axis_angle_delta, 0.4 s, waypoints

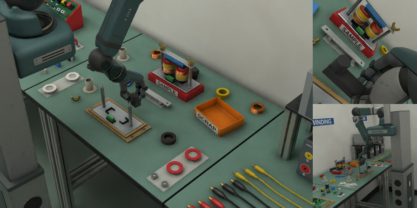R 366 -36 108, 1 -10 -99, 100 -1 1, 18, tips 15 30 124, 23 63 126, 6 63 125. Base. Camera -419 -1095 1136, 50 60 -62, 76 -65 -1

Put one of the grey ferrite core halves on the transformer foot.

position: -3.6 3.0 -5.0; rotation: 0.13 0.00 0.99 4.3; gripper: 0.3; thumb: 0.3 3.4 -1.5; index: -0.2 -1.9 -0.7; middle: -0.1 -1.6 -0.7
base: 0.0 0.0 0.0
